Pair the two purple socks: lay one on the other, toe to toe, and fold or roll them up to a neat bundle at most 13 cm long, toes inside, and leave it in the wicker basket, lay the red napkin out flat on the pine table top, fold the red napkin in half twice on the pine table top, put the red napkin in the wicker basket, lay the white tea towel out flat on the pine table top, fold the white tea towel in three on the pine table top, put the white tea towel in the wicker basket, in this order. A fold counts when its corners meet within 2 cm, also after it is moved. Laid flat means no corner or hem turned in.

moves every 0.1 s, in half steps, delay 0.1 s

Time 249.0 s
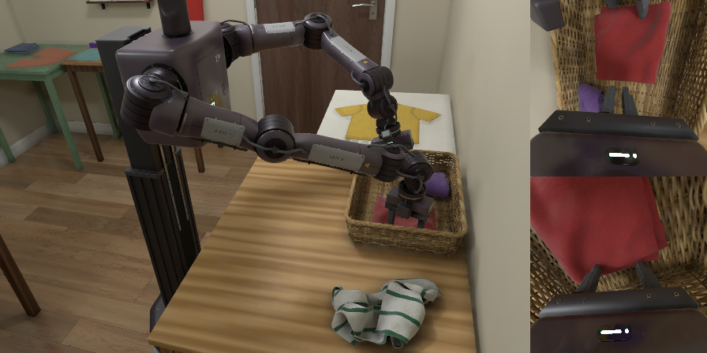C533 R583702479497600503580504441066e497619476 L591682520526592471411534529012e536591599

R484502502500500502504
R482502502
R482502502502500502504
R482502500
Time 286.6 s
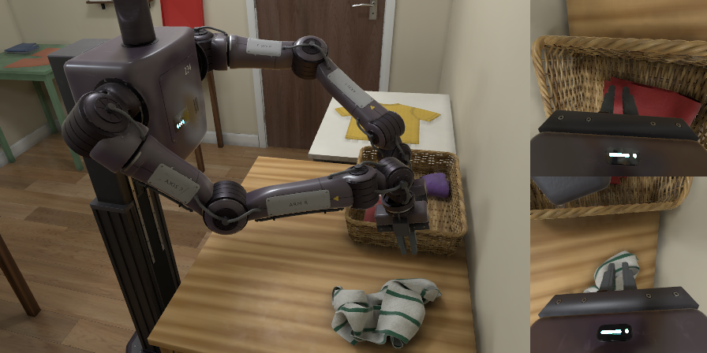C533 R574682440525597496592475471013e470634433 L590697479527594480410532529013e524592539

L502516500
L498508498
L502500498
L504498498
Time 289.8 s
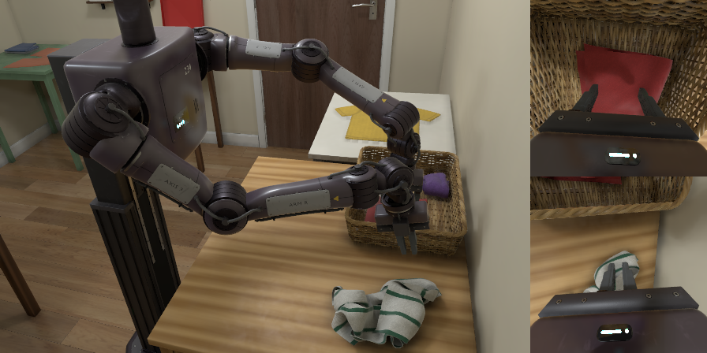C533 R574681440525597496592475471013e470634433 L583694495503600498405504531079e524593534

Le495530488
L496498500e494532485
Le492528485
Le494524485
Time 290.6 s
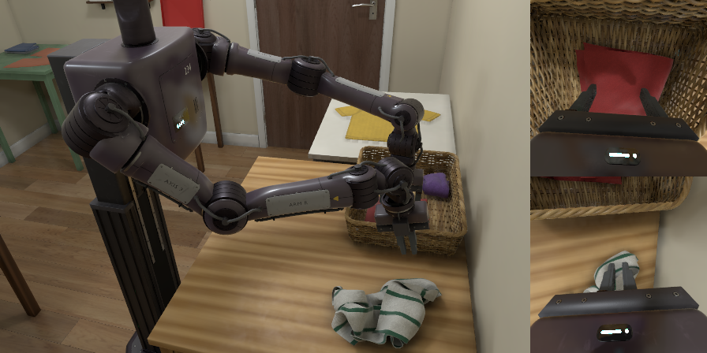C533 R574681440525597496592475471013e470634433 L583694495503600498405504531080e521604535

Le495518487
Le495516488
Le493518489
Le493518489
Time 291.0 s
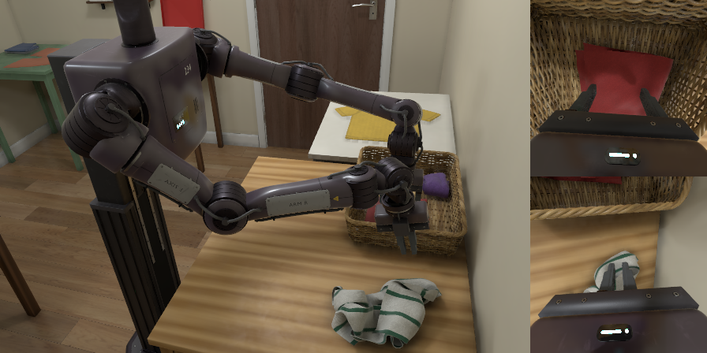C533 R574682440525597496592475471013e470634433 L583694495503600498405504531080e520608535

Le493518491
Le493518491
Le491518491
Le491518491
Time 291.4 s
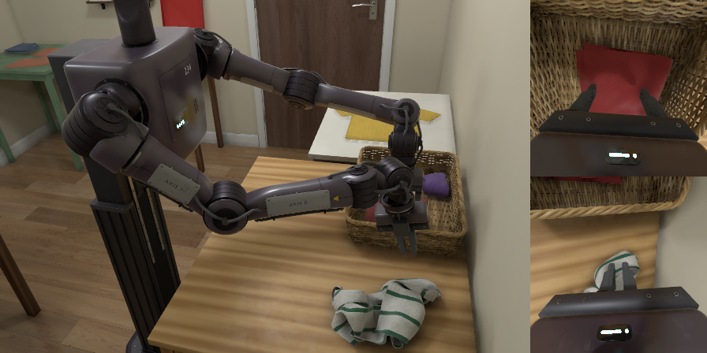C533 R574682440525597496592475471013e470634433 L583694495503600498405504531080e518613536

Le489522491
Le489522491
Le487522491
Le487522489
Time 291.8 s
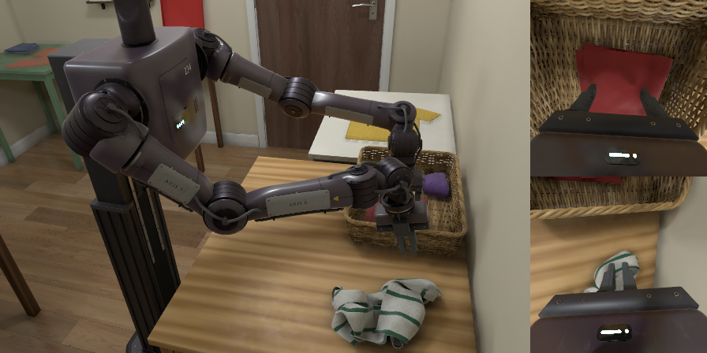C533 R574682440525597496592475471013e470634433 L583694495503600498405504531080e515619535

Le485524490
Le483526488
L497504506502500502510e487518489
L498518518505498506500e502496496
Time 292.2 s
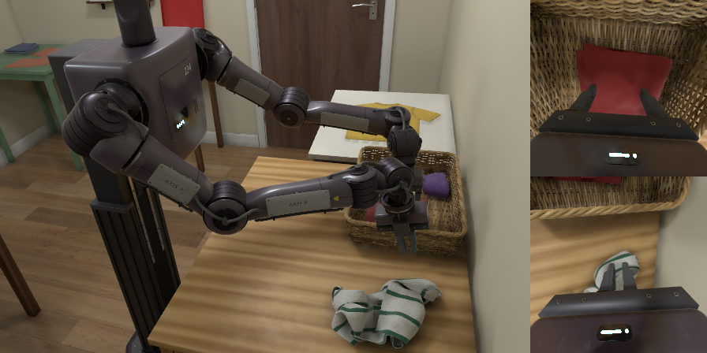C533 R574682440525597496592475471013e470634433 L583695495503600498405503531080e511625534

L498526520
L499528514502500502500
L497524506
L498512500
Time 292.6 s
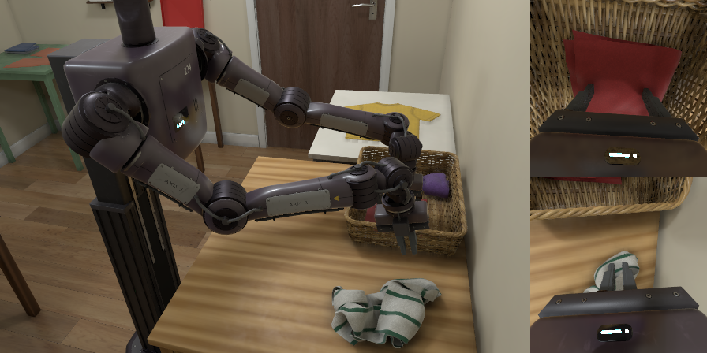C533 R574682440525597496592475471013e470634433 L584701499500600500405499531090e511625534

L500504498
L506500495500496500500
L511500493500492500500
L515500492500488500500
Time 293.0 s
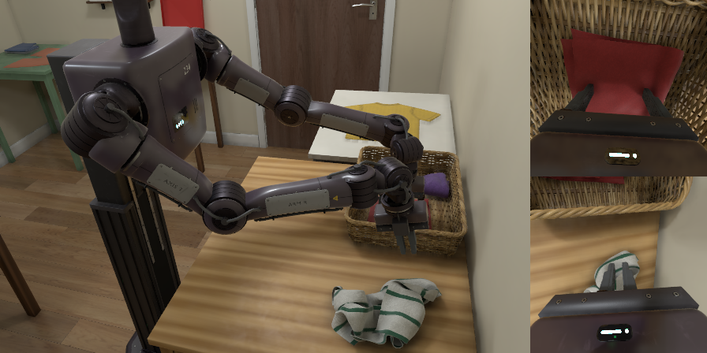C533 R574681440525597496592475471013e470634433 L585702498500600500404500529090e512624533

L513500495500484500500
L508500495500478500500
L504500498500472500500
L500500500500470500500
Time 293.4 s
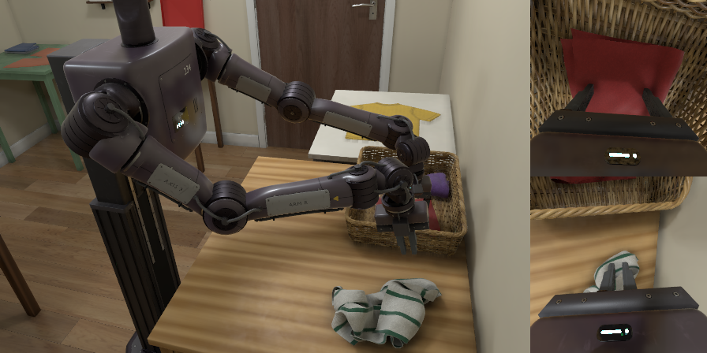C533 R574681440525597496592475471013e470634433 L589702497500600500401500515090e514620530

L498500498500468500500
L498500498500466500500
L496500498500466502500
L494500501500468502500
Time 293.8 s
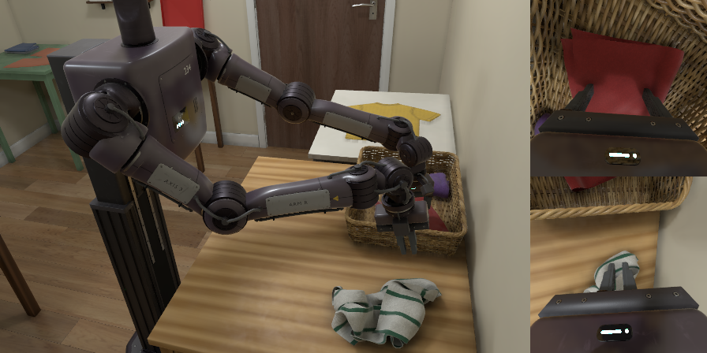C533 R574681440525597496592475471013e470634433 L591702497500600500400500491090e514620529

L494500501500468500500
L494500501500466500500
L492500501500466500500
L492500501500466500500
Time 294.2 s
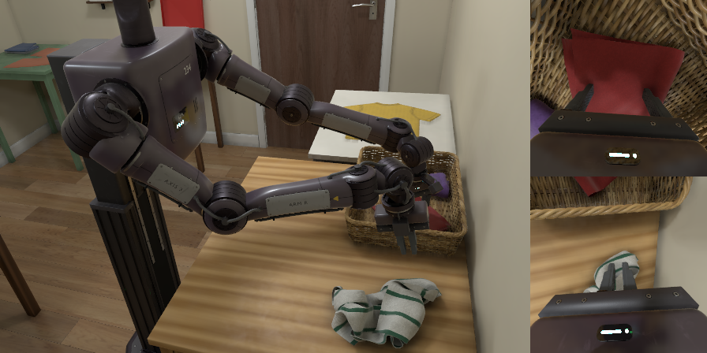C533 R574681440525597496592475471013e470634433 L591702497500600500405500468090e513621529

L492500501500466502500
L492500501500468502500
L494500499500468500500
L494500499500466500500
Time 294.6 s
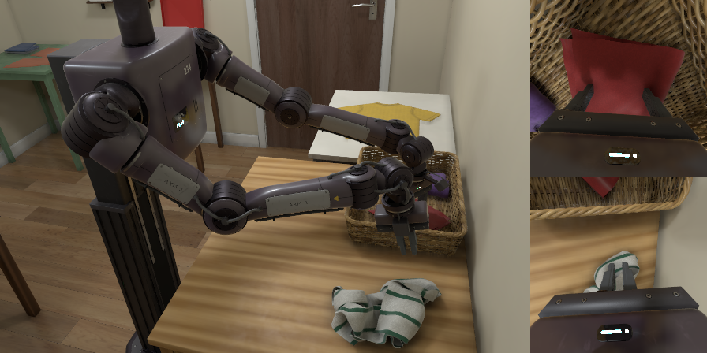C533 R574682440525597496592475471013e470634433 L591702497500600500416500446090e512623528

L494500501500466502500
L494500501500466502500
L496500498500466500500
L498500498500468500500
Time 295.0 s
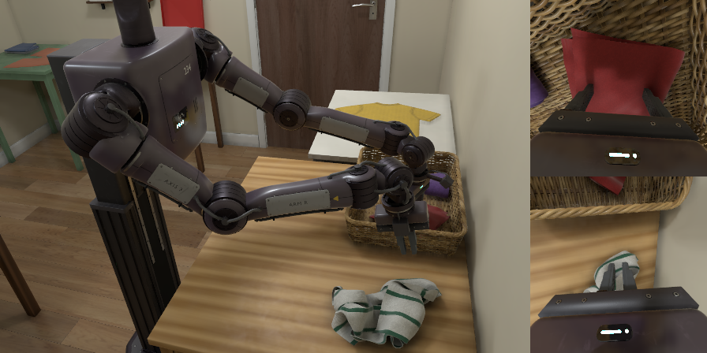C533 R574681440525597496592475471013e470634433 L592702496500600500432500426090e511624528

L498500500500468500500
L498500498500466500500
L500500498498466500500
L500500498498468500500
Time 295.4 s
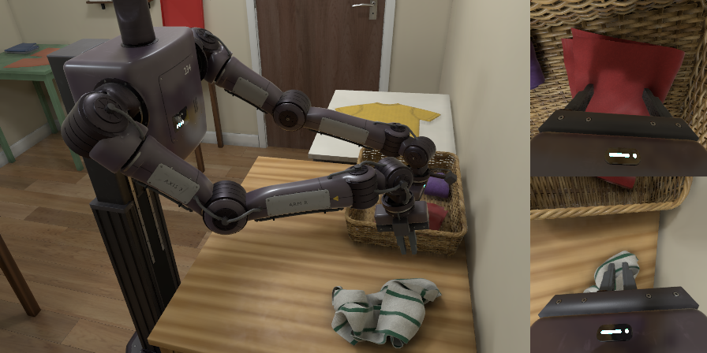C533 R574681440525597496592475471013e470634433 L593702496500600500452500412090e511624526

L498500498500474500500
L496500498500482500500
L494494501500488500500
L492482501
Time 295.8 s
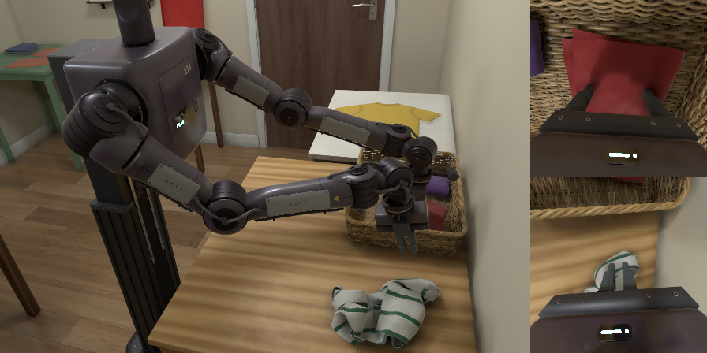C533 R574681440525597496592475471013e470634433 L594702496500600500468500405090e511622525

L490470501498504500493
L486460503498512498495
L480458504500520496487
L476458505502530496500
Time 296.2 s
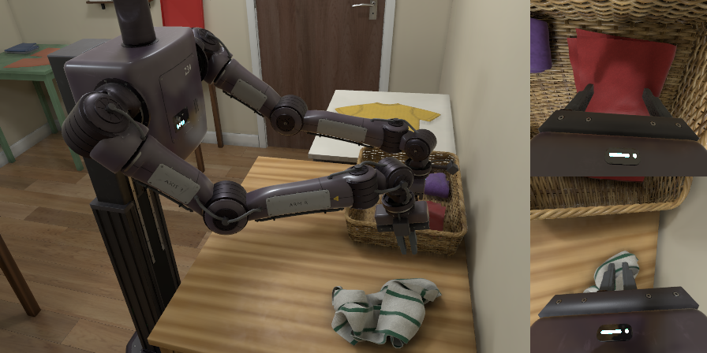C533 R574681440525597496592475471013e470634433 L592696496501600500463500407084e508627526

L475460507502536496486
L473460507499536494500
L477468507500528496500
L488484501500514498500e492506497
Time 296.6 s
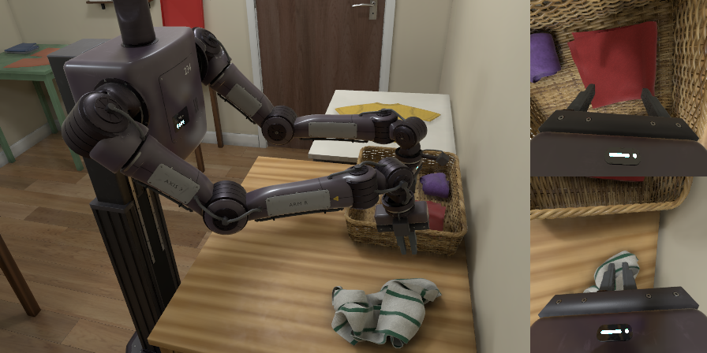C533 R574682440525597496592475471013e470634433 L588687498505600499441502420085e501635528

L496494498500504500500e495502494
Le498502496
hold
Le500500496
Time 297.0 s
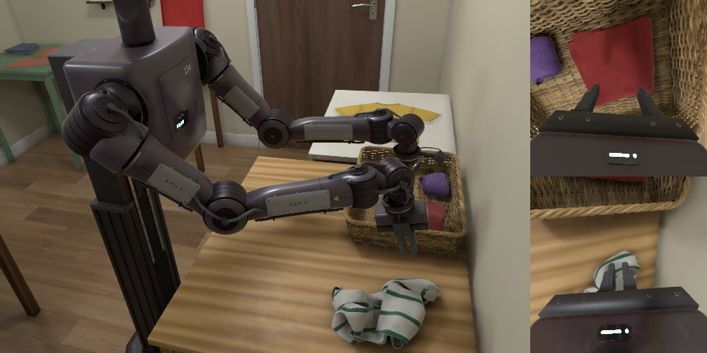C533 R574682440525597496592475471013e470634433 L587686498505600499438502422069e499638527

hold
L492490501502508498491
L498498500500500500500
hold
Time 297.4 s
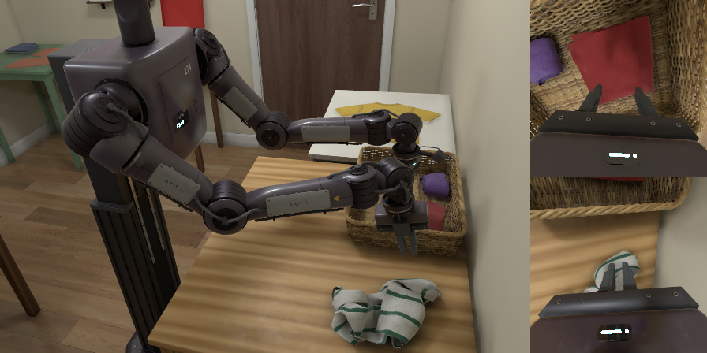C533 R574681440525597496592475471013e470634433 L587685498506600499436503424060e497639527

hold
hold
L496496498
hold
R496492498 L496492498
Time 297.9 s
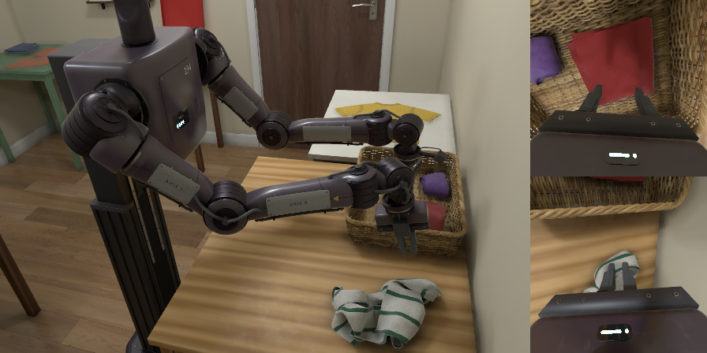C533 R574681440525597496592475471013e470634433 L587686498505600499438502422060e498638527

R496480498e506476499 L498480500e506476499
R498464500e506458499 L498464500e506458499
R498452500e506450501 L496452500e506452499
R496448500e506452501 L496448500e506454499
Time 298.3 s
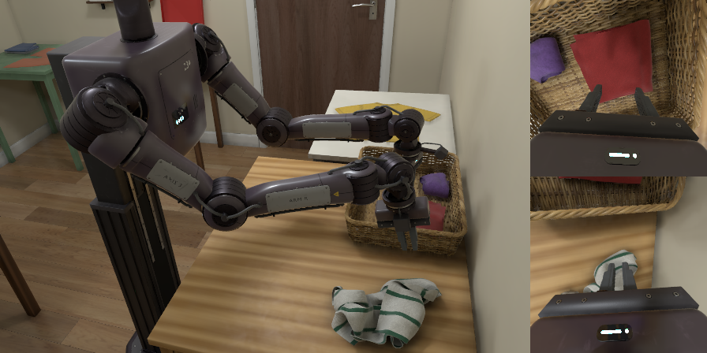C533 R574677440525597496592475471013e470630433 L587682498505600499438502422060e498635527

R496452498e506454499 L496452498e508454499
R496460498e506454499 L496460498e508454499
R498460498e506454499 L498462498e506454499
R498462500e506454499 L498462500e506454499
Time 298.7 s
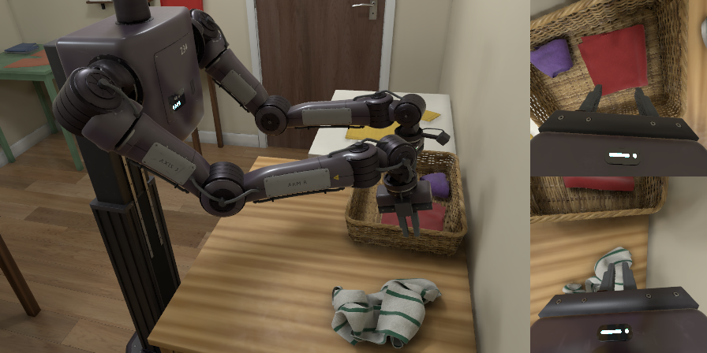C533 R574667440525597496592475470013e470622433 L587672498505600499438502422060e498626527

R496472500e506454499 L496470500e506456501
hold
R496498498
hold
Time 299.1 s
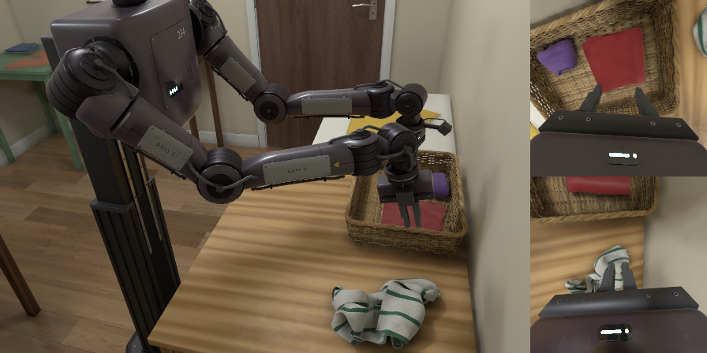C533 R574661440525597496592475471013e470614433 L587666498505600499438502422060e498618527

hold
hold
hold
hold
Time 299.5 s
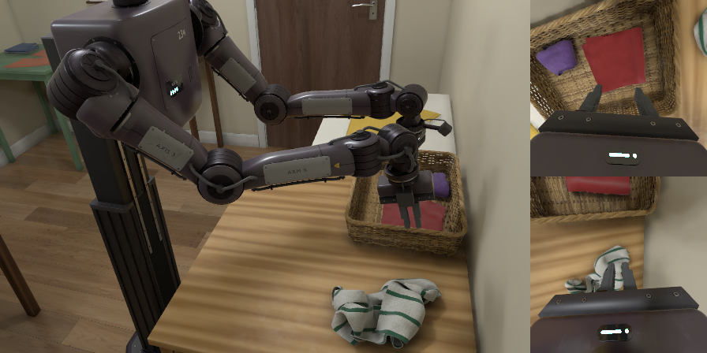C533 R574662440525597496592475471013e470615433 L587666498505600499438502422060e498619527

Le516484502
L498498498
Le525478505
Le529474507
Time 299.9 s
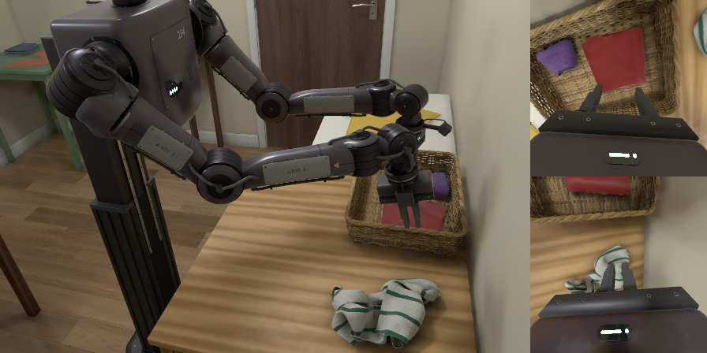C533 R574662440525597496592475471013e470614433 L587666498505600499437502422060e499618527

Le529472509
Le529472509
Le531468511
Le534464515
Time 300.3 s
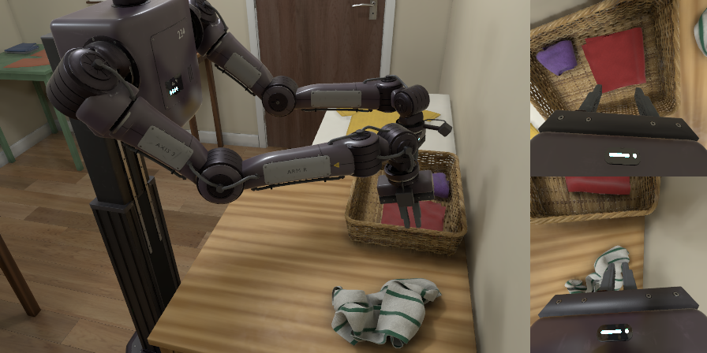C533 R574661440525597496592475471013e470614433 L587666498505600499438502422060e504613529

Le536460516
Le536456516
L496496498e534454515
Le530456513
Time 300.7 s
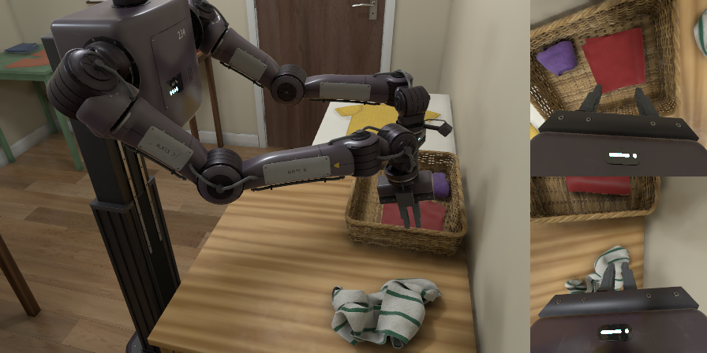C533 R574662440525597496592475471013e470615433 L587666498505600499438502422060e510606532

Le527458511
Le525458507
Le521458506
Le518460502
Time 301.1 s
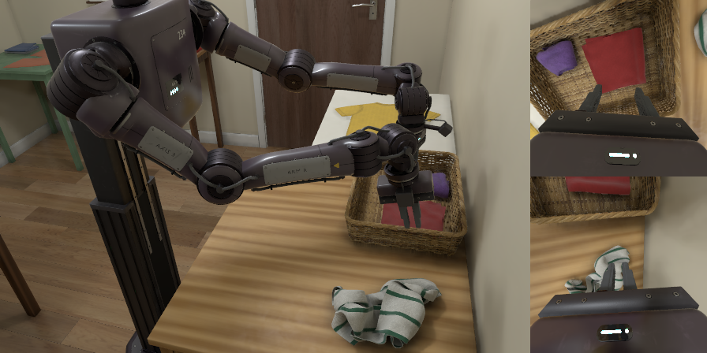C533 R574662440525597496592475471013e470615433 L587666498505600499438502422060e516598535

Le516462498
Le515462494
Le513466493
Le511470489
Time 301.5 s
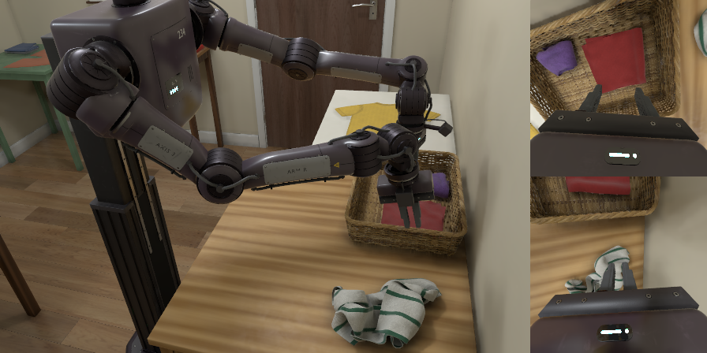C533 R574661440525597496592475471013e470614433 L587666498505600499438502422060e519591536

Le509472491
L494496501e505480491
hold
hold
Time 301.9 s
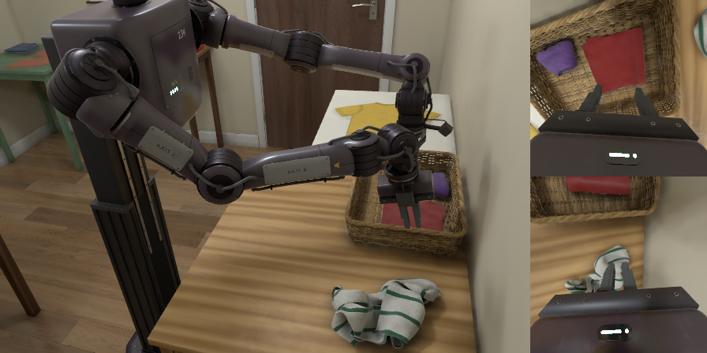C533 R574662440525597496592475471013e470615433 L587666498505600499438502422060e521587536

hold
L494496499
L500492496500504496500
L509480491499512492500
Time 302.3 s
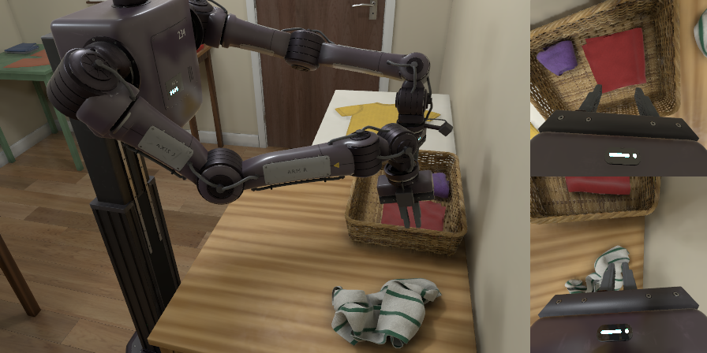C533 R574662440525597496592475471013e470615433 L587666498505600499437502422060e521586536

L517470490499520488500e508480497
L525462485497528486500e508470503
L524458481496536484500e509468509
L518458476498544484500e505468513
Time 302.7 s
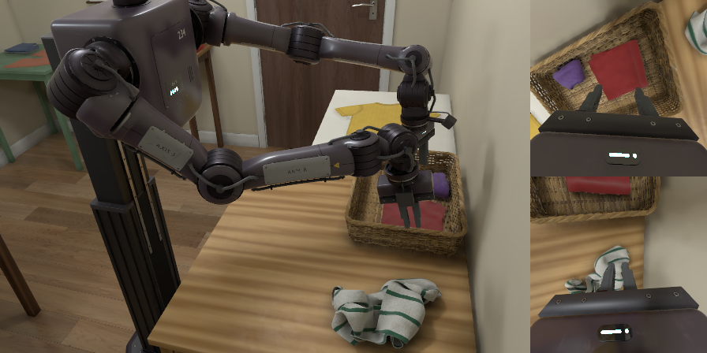C533 R574662440525597496592475471013e470615433 L593660495514599495425507434060e522583539

L506462477500550484500e508466517
L490472481501554488500e508464521
L472488487502558496500e503464524
L457502496502558502500e501464524
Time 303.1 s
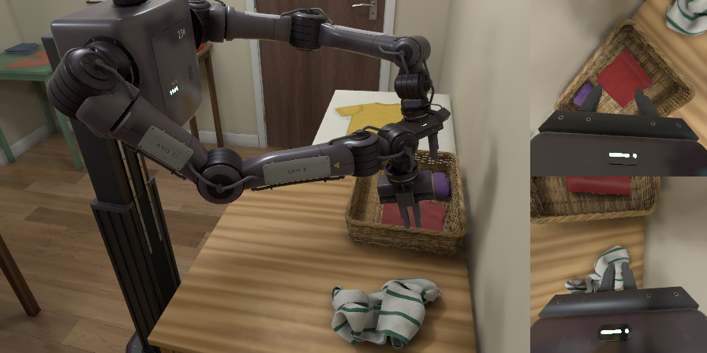C533 R574662440525597496592475471013e470614433 L593653491520597488406515468060e523576545

L445512508503556506500e499468526
L434522519505552510500e497470525
L430526526503544512500e498478522
L431526529501536514500e498482520
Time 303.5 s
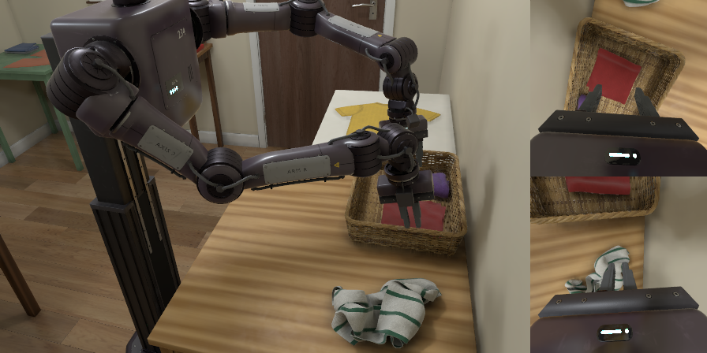C533 R574662440525597496592475471013e470614433 L581657493509598484401511509060e523568553

L437522529501530514500e501484512
L450516523501522512500e502486504
L467510516501514508500
L483504508500506504500
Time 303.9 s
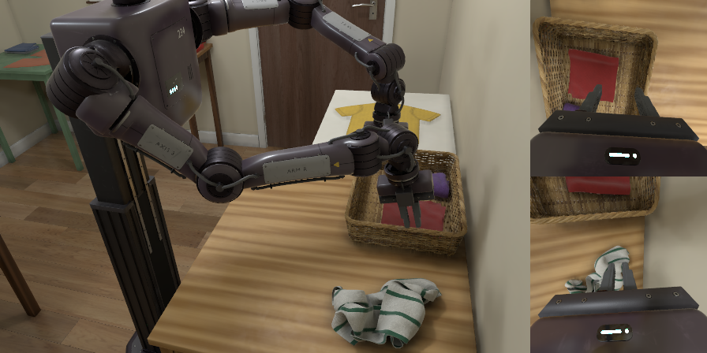C533 R574662440525597496592475471013e470614433 L570662499497599484404501529060e523564558

hold
hold
hold
R498496500500500498500
R506490503499500494500
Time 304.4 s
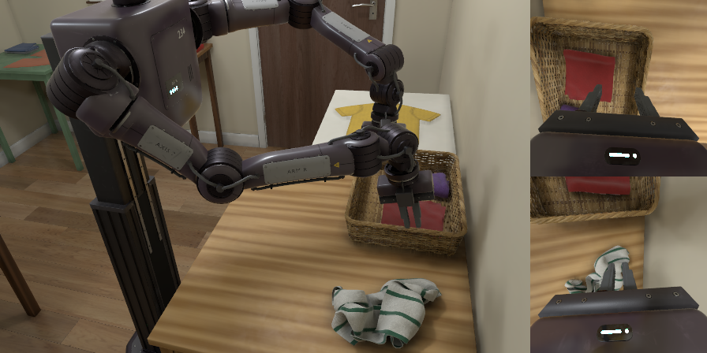C533 R574661440525597496592475471013e470614433 L569662500495599485405500531060e522564559

R521478508497500488500
R536464514496498480500
R549450525497496472500e519480486
R556438536498494466500e522476480
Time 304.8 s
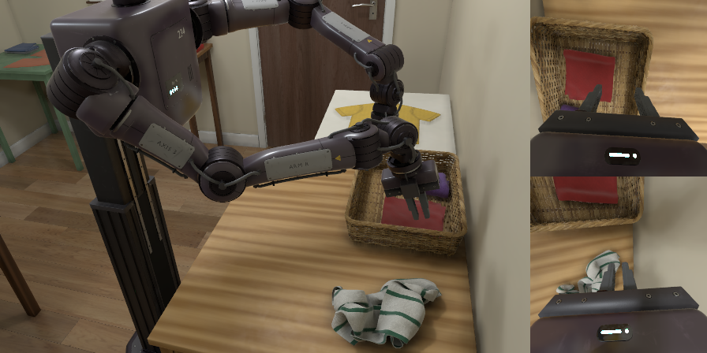C533 R580656443536593494589464472013e471613433 L569662500495599485405500531060e522564559

R558432550500490462500e522472480
R554428571504486459500e522468480
R543428586510482461500e522466478
R528436594513476466500e524462475
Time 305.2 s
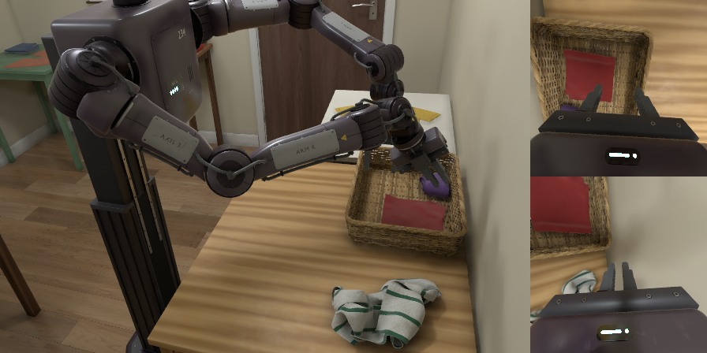C533 R593641456561579499577440479013e475608428 L569662500495599485405500531060e522564559

R512448589511474475500e523458473
R494464577510472483500e525452469
R479486565511472493500e522448465
R463510550510472503500e521446468
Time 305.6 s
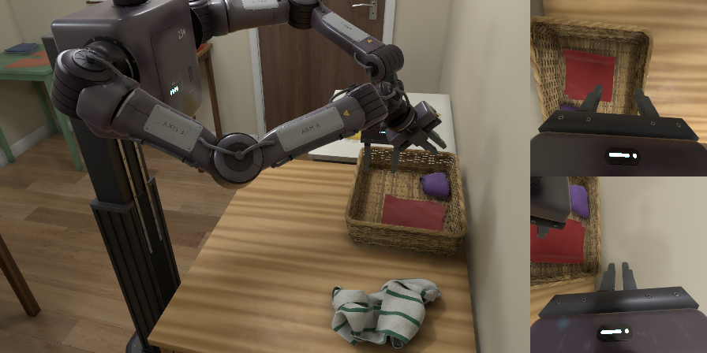C533 R595632476572567518569429488013e479600421 L569662500495599484405500531060e522564559

R449530530507476513500e517446468
R436548505507482523500e515444468
R427562478504488534500e511446471
R422568452500496540500e509446473 L496498498
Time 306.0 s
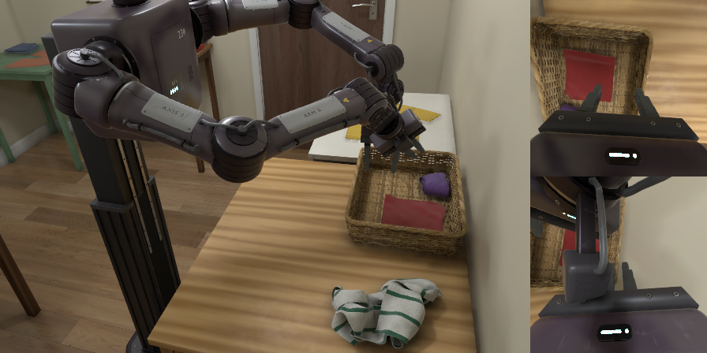C533 R584641480559574533579439495013e482589413 L569662500495599484405500531060e522564559

R420566430497504545500e508446477
R418560412495510545500e506450477
R419550404493516545500e502454482
R423542402491522543500e501460488
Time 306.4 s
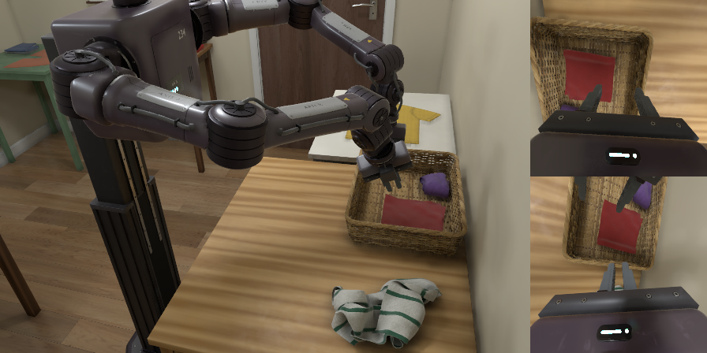C533 R567655465533590529594467492013e483577405 L569662500495599485405500531060e522564559

R432530405490524537500e497464488
R441520416491522531500e499472492
R450510427493520527500e500480496
R458506444494516521500e498482498
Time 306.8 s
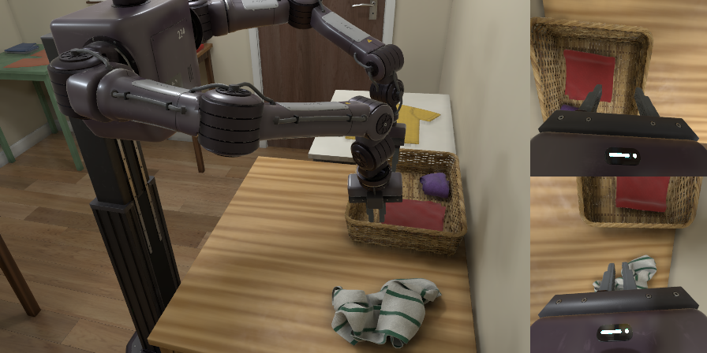C533 R553661445512598519597492477013e482569400 L569662500495599485405500531060e522564559

R470504463495512513500e504486502
R484500482497506506500e501496506
R491498495
R496498498
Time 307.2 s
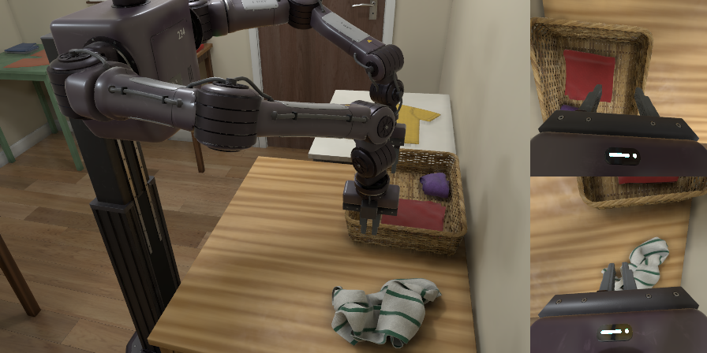C533 R548662438505599515595500469013e481566399 L569662500495599485405500531060e522564559

R498498500500500500500
hold
B500501500
B500508500
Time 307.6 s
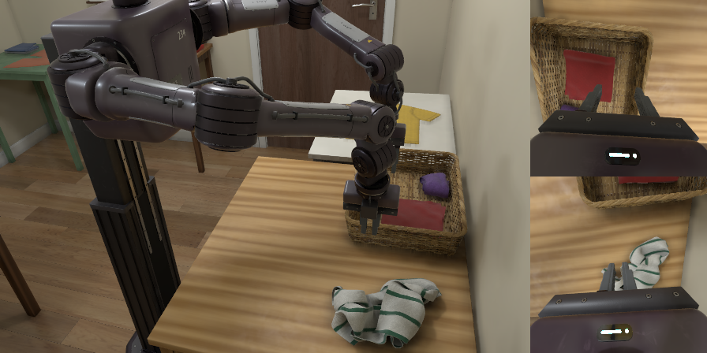C533 R549662438505599515595500469013e481566399 L569662500495599485405500531060e522564559

B500520500
B500533500
B500543500
B500549500
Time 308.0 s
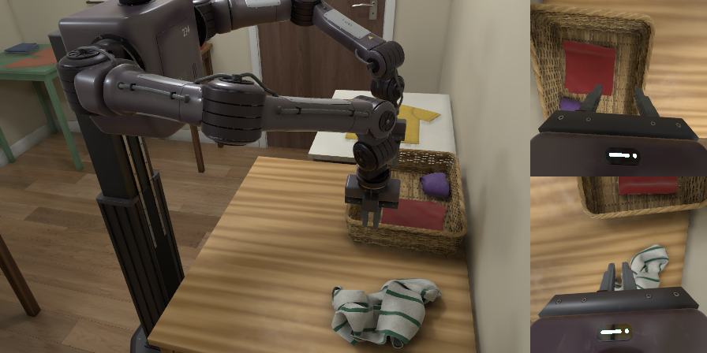C533 R551662447505599516595500469013e483566406 L571662508495599485405500531060e525564567

B500552501
B500552500
B500548500
B500542500
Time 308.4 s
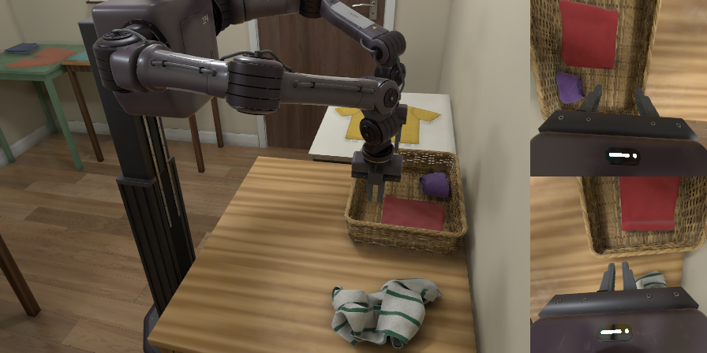C533 R559662470505599515595500470013e491566428 L579662532495599484405500531060e532564589

B500533500
B500522500
B500510500
hold
